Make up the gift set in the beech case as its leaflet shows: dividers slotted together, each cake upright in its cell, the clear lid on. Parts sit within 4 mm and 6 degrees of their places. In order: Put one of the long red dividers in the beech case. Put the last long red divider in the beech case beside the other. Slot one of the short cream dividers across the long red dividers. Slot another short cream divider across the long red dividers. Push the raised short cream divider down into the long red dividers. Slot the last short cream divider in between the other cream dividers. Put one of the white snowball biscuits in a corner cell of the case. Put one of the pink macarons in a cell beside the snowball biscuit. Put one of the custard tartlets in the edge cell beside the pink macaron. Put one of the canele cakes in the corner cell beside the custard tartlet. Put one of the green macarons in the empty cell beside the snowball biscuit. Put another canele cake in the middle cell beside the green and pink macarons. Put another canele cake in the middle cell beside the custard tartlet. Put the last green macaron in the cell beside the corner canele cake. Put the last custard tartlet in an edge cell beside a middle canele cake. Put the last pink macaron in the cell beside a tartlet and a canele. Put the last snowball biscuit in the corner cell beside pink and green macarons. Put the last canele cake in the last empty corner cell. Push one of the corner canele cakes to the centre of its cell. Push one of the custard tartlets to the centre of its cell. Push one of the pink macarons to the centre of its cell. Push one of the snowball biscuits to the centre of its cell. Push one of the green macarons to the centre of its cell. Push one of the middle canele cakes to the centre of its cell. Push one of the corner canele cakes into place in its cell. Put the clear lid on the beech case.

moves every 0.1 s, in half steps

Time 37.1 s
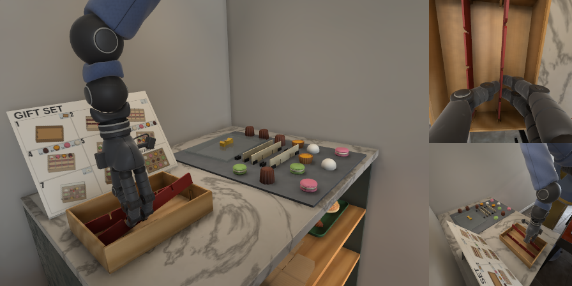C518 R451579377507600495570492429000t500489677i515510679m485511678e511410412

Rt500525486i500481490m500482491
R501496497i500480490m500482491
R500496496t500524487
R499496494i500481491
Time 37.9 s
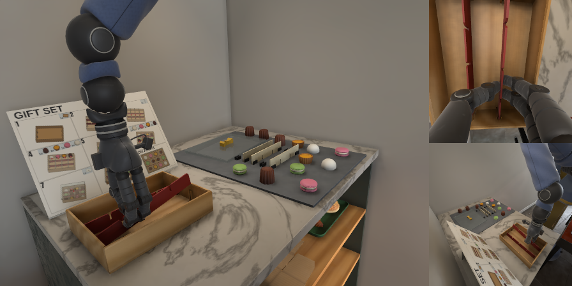C518 R450579376507600495570492429000t500490676i515509678m485510678e510411413

R504500498497500504500
R504502498496500504500
R504504500494500505500
R504504500493502508500
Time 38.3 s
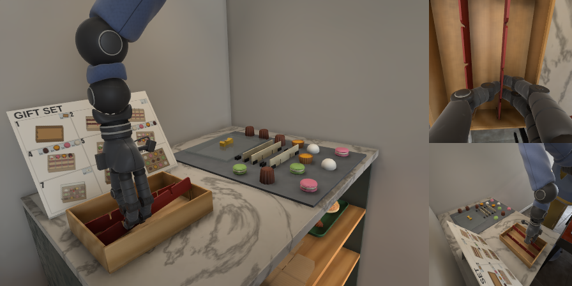C518 R450580376503600491570491430000t500490676i515509678m485510678e513411414

R504504500493500508500
R504502500494500505500
R502502499497500504500
R504500498
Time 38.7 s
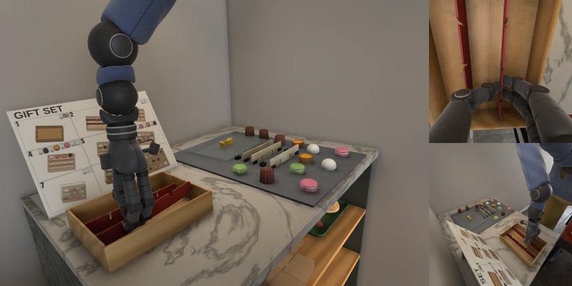C518 R450582376500599488571492430000t500490676i515509678m485510678e516411415

hold
hold
hold
R504498500496500502500
R505502502494500505500
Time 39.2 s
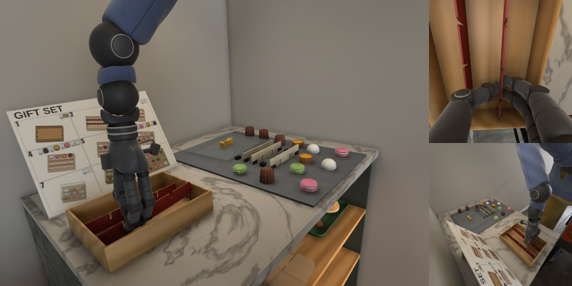C518 R451582376499599487571491430000t500490676i515509678m485510678e517411415

R505504502493500508500
R505506502493500508500
R503506501492500506500
R503504501494500505500
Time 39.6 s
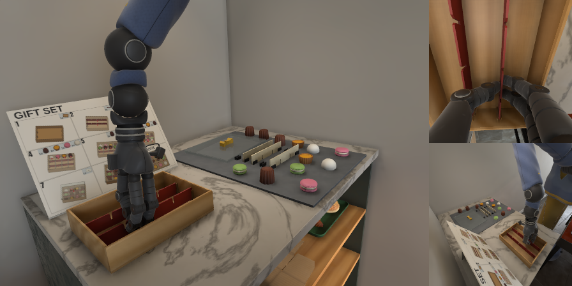C518 R451583377495598482571491430000t500490676i515509678m485510678e521412416

R504502498
R504500498499500503500
hold
hold
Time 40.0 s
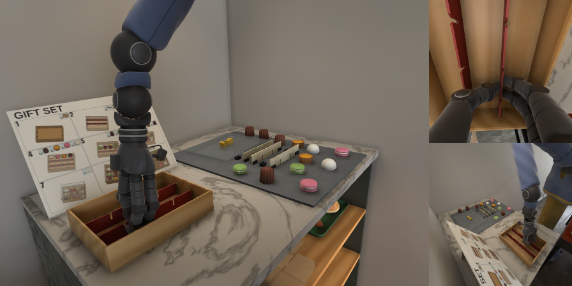C518 R451584377493598480571491431000t500490676i515509678m485510678e522412417

Rt500518491i500485493m500486494
Rt500506497i500495498m500495498
Rt500499500i500501500m500501500
Rt500498500i500502500m500502500
Rt500497500i500503500m500503500
Rt500496500i500504500m500504500
Rt500491500i500507500m500507500
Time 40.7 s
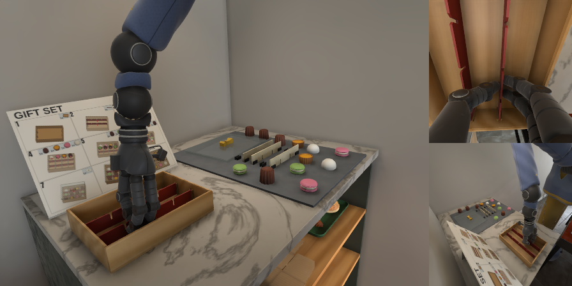C518 R451584377493598480571491430004t500487677i515513678m485513678e522412417

Rt500493500m500505500
hold
Rt500499500
R502496499
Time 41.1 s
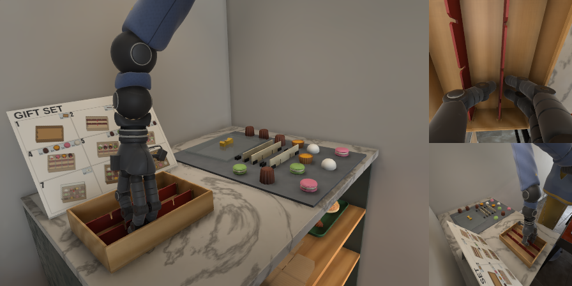C518 R451584377493598480571491431016t500480677i515518678m485518678e522412417

R504482500
R509462505
R528444520
R550436538
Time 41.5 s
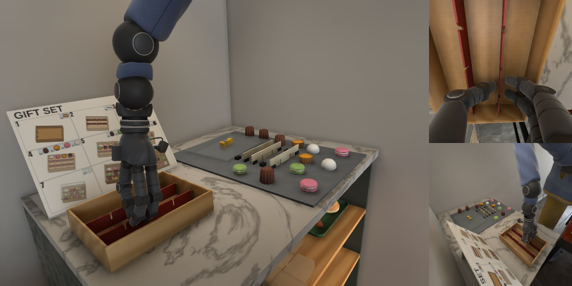C518 R453578379493598480571491430016t500480677i515519678m485518678e526405414

R573448558502500499500
R591468575e548440470
R599486583504500498500e541456475
R600494584505498497500
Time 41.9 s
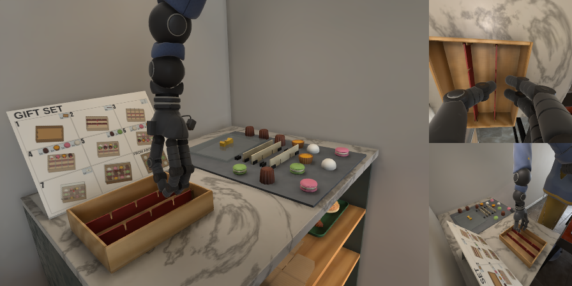C518 R471570393493598482571492430016t500480677i515519678m485518678e537391407

R599498583505498497500
R599496583507500496500
R602496579507500496500
R602496579507500496500
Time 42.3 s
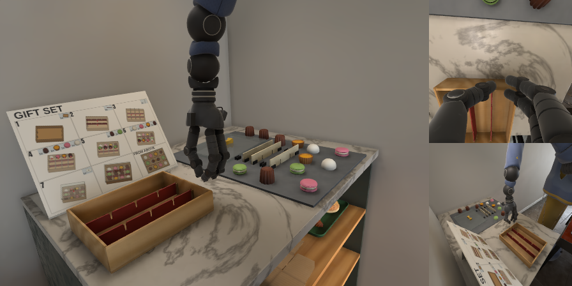C518 R492570411495599486572494430016t500480677i515519678m485518678e545385403

R601498582508500498500
R601498582510498497500
R601498582509498496500
R599498583509500496500
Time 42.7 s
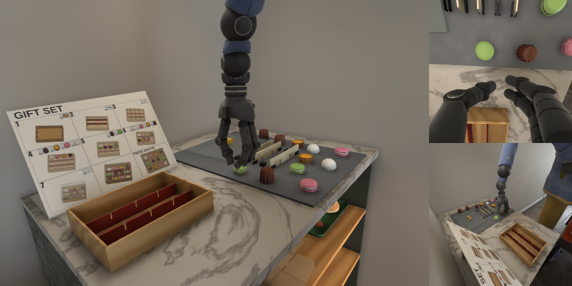C518 R514570429497600491572496431016t500480677i515519678m485518678e550383401

R598496581507500496500
R600496580507500496500
R601496582507500496500
R598498581508500498500
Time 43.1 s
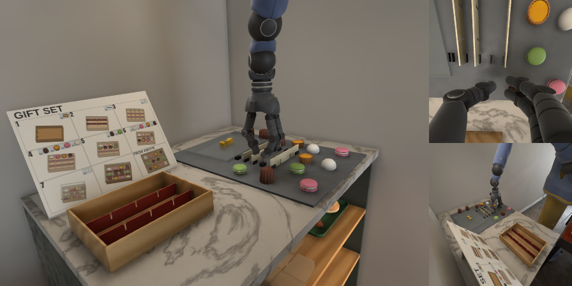C518 R535570447499600496572498431016t500480677i515519678m485518678e555383401

R595498578506500499500
R588498570505500497500
R566496552
R539496530504500498500
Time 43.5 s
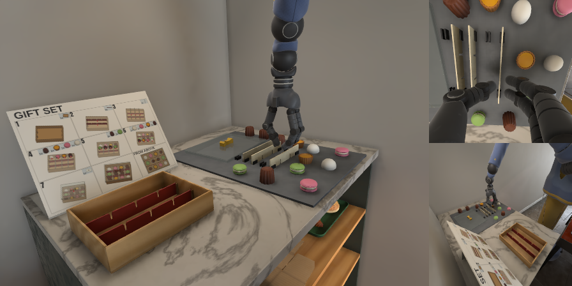C518 R553570462499600498572499431016t500480677i515519678m485518678e559386404

R518496513
R505498502
hold
hold
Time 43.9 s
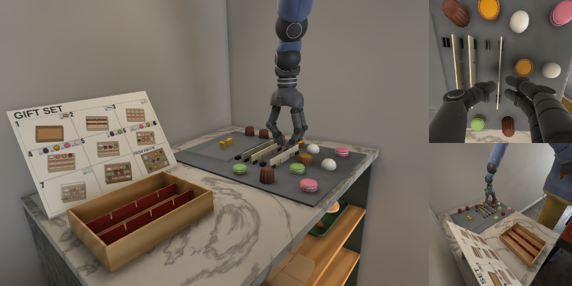C518 R555570464500600500572500431016t500480677i515519678m485518678e559387404

hold
hold
R498496496
R496496497
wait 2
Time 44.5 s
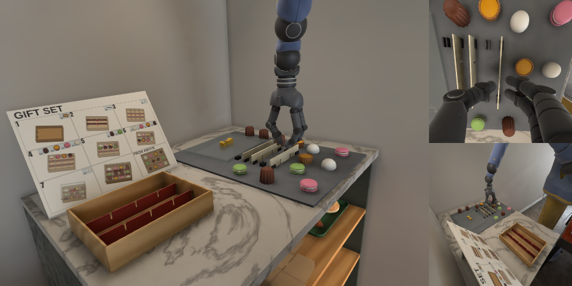C518 R555570464500600500572500431016t500480677i515519678m485518678e559387404

hold
R500512500i500499500
R500526500
R501540502500498500500
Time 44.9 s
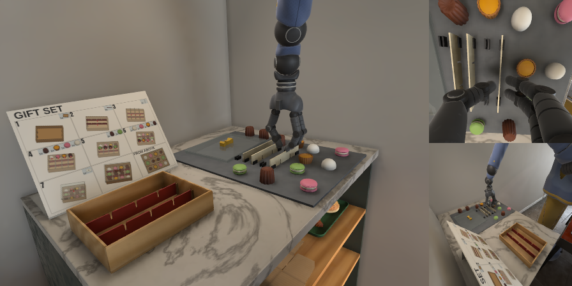C518 R555574464500600500572500431016t500480677i515518678m485518678e559389406

R503542501
R502540499
R499530498
R498514496
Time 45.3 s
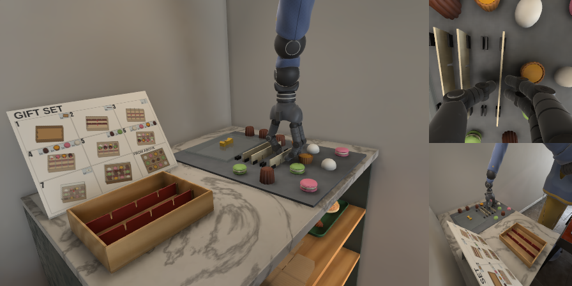C518 R555583464500600499573500431015t500480677i515518678m485518678e558396411

hold
R501496497
hold
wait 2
Rt500505500i500495500m500495500
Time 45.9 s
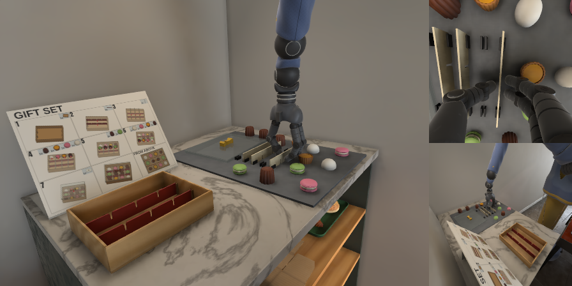C518 R555583464500600500573500431015t500480677i515518678m485518678e558396411

hold
Rt500505500i500495500m500495500
Rt500505500i500495500m500495500
Rt500505500i500495500m500495500
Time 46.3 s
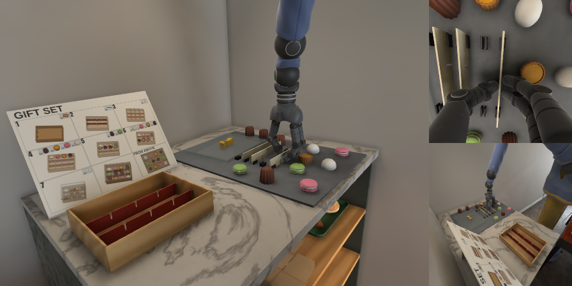C518 R555583464500600500573500431004t500486677i515512678m485513678e558396411

Rt500505500i500495500m500495500
Rt500501500i500499500m500499500
Rt500509496i500493497m500494497
Rt500518490i500486493m500487493
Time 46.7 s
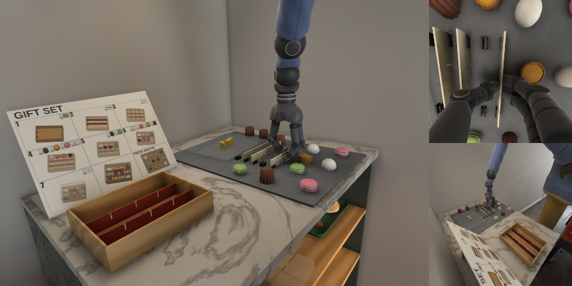C518 R555583464500600500573500431000t500488677i515510679m485510678e558396411

Rt500524486i500481490m500482490
R499490498m500483492
R499478498t500522488i500481491m500483492
R501462497
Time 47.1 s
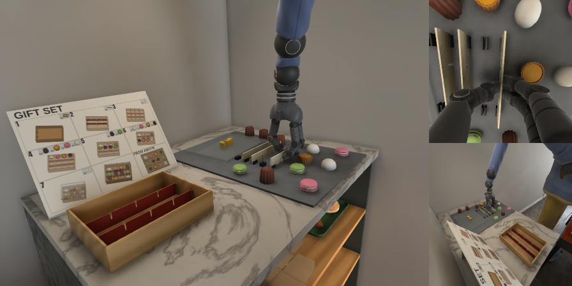C518 R555581464500600500573500431000t500490676i515509678m485509677e558395410

R501446497
R498444496
R499454498
R501470497
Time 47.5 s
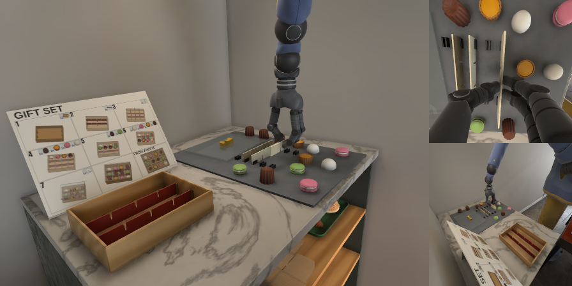C518 R555571464500600500573500431000t500490676i515509678m485509677e558387404

R500486500
hold
hold
hold
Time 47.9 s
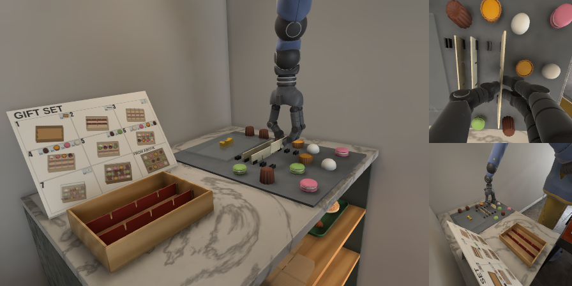C518 R555570464500600500573500431000t500490676i515509678m485509677e558386404

R494484492
R482474482
R455470464500496500500
R431474447499490498500
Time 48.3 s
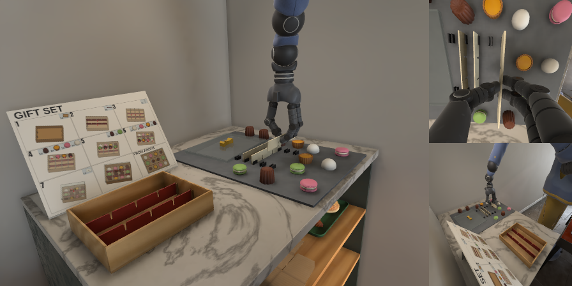C518 R551566461500600500573500432000t500490676i515509678m485509677e557382401

R416482439499482498500
R411492433499474498500
R411496433500470500500
R410498431498468501500
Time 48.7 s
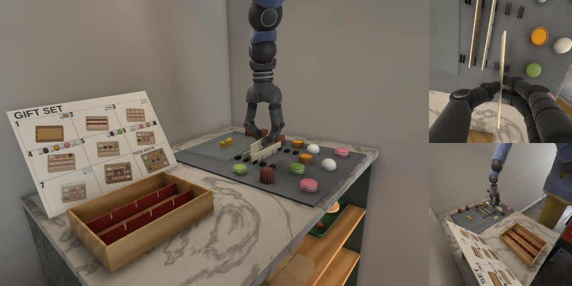C518 R532564448501600500584499446000t500490676i515509678m485509677e547377396

R413498432497466499500
R411498433499462498500
R411496433499460498500
R410496431497460499500
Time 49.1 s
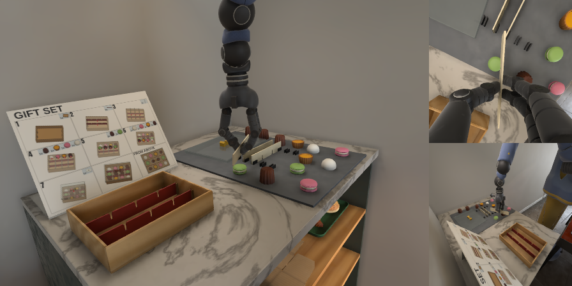C518 R513564434503600500595497470000t500490676i515509678m485509677e536375393

R412498430498458501500
R413498432500456500500
R413498432499456498500
R413496432499458498500
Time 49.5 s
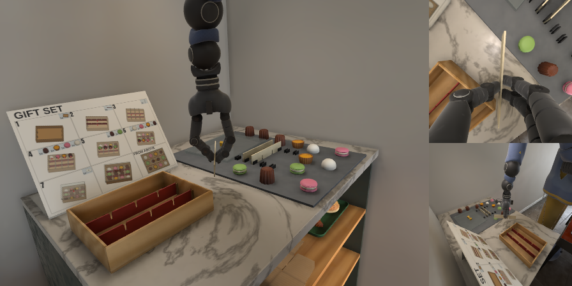C518 R494564420504600500600496502000t500490676i515509678m485509677e525374390

R413498432500458500500
R413498432500456500500
R414498431499458498500e472526516
R413496432499460498500e481532525
